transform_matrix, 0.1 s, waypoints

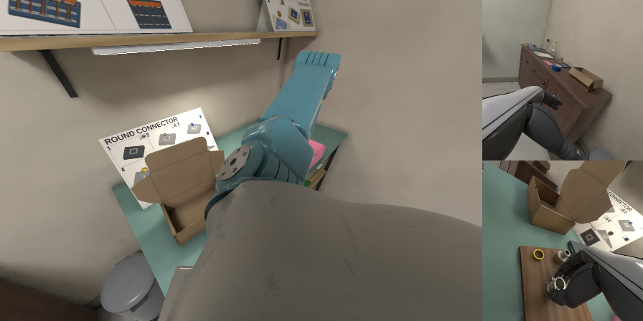R 18 -605 31, 0 0 -100, 100 -8 0, 20, tips 15 29 125, 24 64 126, 6 64 126. L 415 194 145, 38 -77 -52, -86 -50 11, 96, tips 15 12 123, 21 -106 124, 4 -106 125. Base. Head -86 39. Camera 86 -85 564, 6 -77 -63, -100 -8 0
right matrix: 0.075 0.997 0.002 0.018 0.997 -0.075 0.001 -0.605 0.001 0.002 -1.000 0.031; gripper: 0.020; thumb: 0.015 0.029 0.125; index: 0.024 0.064 0.126; middle: 0.006 0.064 0.126
left matrix: 0.345 -0.861 0.375 0.415 -0.408 -0.497 -0.766 0.194 0.845 0.111 -0.523 0.145; gripper: 0.096; thumb: 0.015 0.012 0.123; index: 0.021 -0.106 0.124; middle: 0.004 -0.106 0.125
base: 0.000 0.000 0.000
head: -1.493 0.687

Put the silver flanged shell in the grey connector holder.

right matrix: 0.075 0.997 0.002 0.018 0.997 -0.075 0.001 -0.605 0.001 0.002 -1.000 0.030; gripper: 0.003; thumb: 0.017 0.044 0.120; index: 0.022 0.055 0.123; middle: 0.006 0.056 0.122
left matrix: 0.345 -0.861 0.375 0.414 -0.408 -0.497 -0.766 0.194 0.845 0.111 -0.523 0.145
